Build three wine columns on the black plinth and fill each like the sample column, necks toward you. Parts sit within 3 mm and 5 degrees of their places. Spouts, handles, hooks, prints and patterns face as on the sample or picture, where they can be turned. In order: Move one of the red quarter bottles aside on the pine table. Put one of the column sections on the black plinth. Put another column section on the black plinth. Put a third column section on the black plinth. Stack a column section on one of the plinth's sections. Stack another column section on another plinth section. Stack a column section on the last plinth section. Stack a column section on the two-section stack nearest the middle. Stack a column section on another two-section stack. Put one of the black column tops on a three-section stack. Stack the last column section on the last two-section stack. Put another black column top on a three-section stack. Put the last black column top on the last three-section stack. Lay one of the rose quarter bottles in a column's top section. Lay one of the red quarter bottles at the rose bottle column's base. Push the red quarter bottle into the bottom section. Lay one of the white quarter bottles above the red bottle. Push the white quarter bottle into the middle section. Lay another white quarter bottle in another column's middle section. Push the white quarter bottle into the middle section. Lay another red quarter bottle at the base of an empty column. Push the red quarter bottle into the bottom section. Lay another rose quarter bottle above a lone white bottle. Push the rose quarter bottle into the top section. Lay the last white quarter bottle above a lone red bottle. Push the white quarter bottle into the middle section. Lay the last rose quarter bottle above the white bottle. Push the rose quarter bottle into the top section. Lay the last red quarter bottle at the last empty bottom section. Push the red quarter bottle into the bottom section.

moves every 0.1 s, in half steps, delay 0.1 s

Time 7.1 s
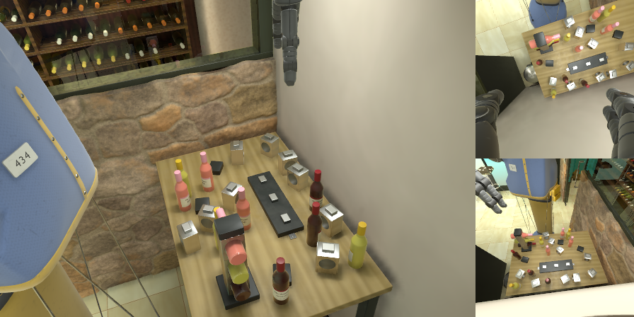C537 R521572430500600500504500600152t500408677i515590678m485590678e459472336

hold
hold
hold
hold
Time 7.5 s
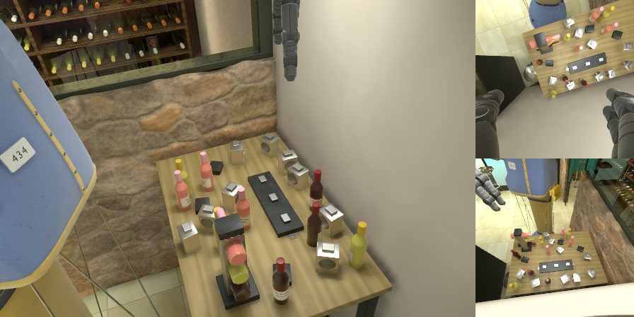C537 R522571430500600500504500600152t500408677i515590678m485590678e459472336

hold
B497505504
R496496503 B493515511
B488525519
B483534526
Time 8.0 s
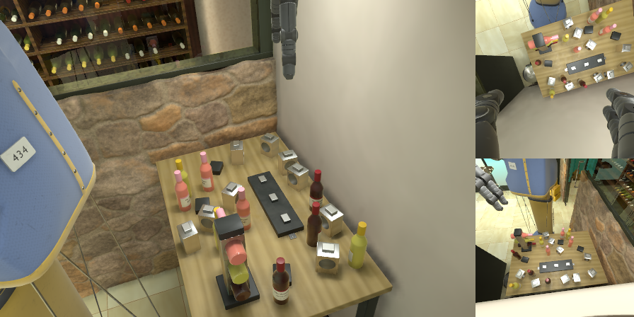C537 R519571437500600501502499600152t500408677i515590678m485590678e459471346

B478542532
B474549537
B472554541
B470557543
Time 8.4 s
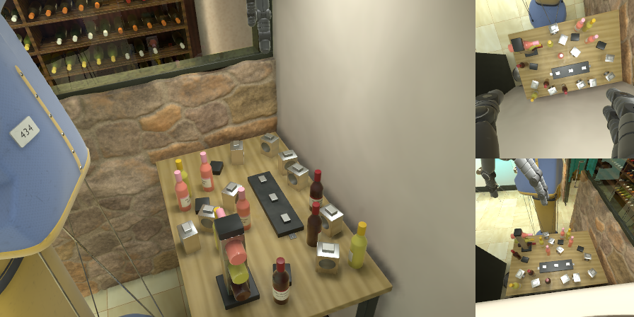C537 R504571476500600500492500600152t500408677i515590678m485590678e454471380

B469557544
B470557544
B472554542
B474549538
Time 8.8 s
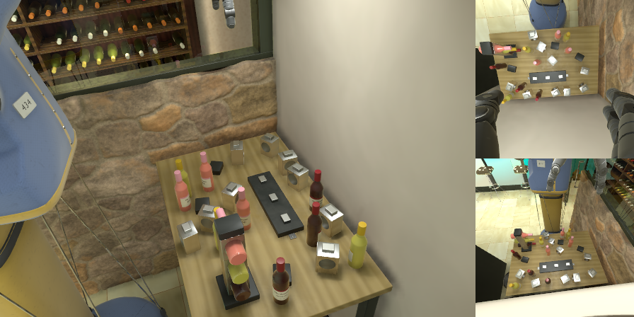C537 R481570520500600500479500598152t500408677i515590678m485590678e443471417

B478543533
B482536527
B487526520
B492516513
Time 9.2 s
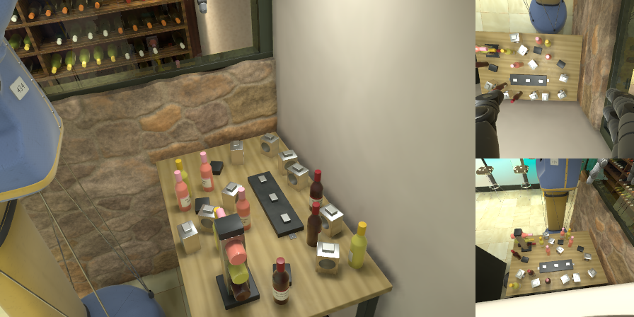C537 R460571551500600500469500595152t500408677i515590678m485590678e434471441

hold
hold
hold
hold
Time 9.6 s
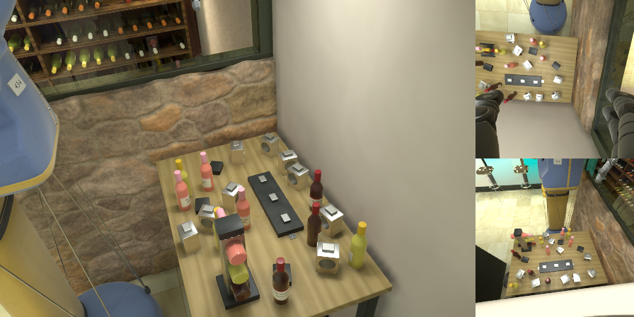C537 R458571554500600500468500595152t500408677i515590678m485590678e434472444

hold
hold
hold
hold
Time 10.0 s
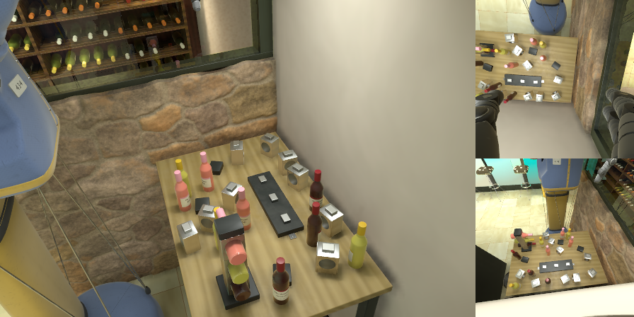C537 R457571555500600500468500595152t500408677i515590678m485590678e433471444

hold
R497498500 E497501
E479505
E449512
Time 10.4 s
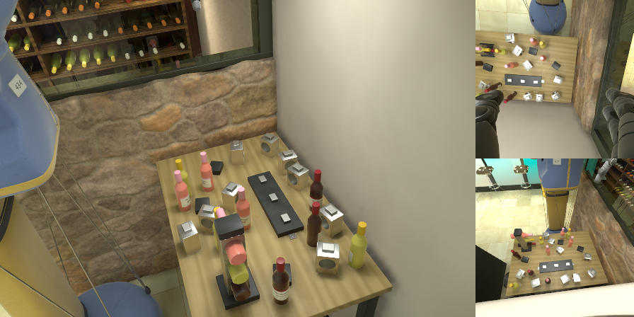C537 R458571554500600500468500595152t500408677i515590678m485590678e433471444

E417520
E397524
E397524
E418519
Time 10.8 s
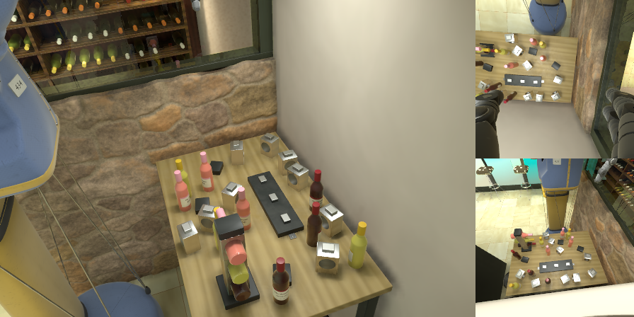C537 R457571554500600500468500595152t500408677i515590678m485590678e433471444

E451512
hold
hold
hold
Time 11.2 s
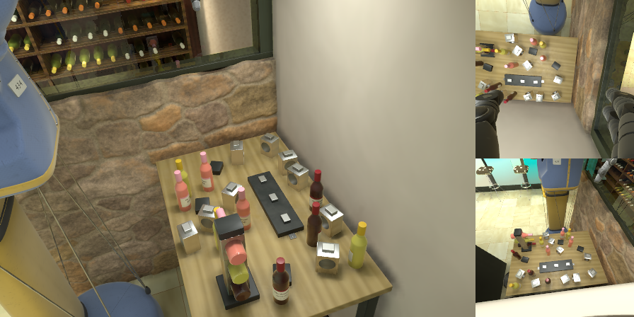C537 R457571554500600500468500595152t500408677i515590678m485590678e433471444

hold
hold
hold
R508510494t500506500i500494500m500494500
R523524486t500512500i500488500m500488500
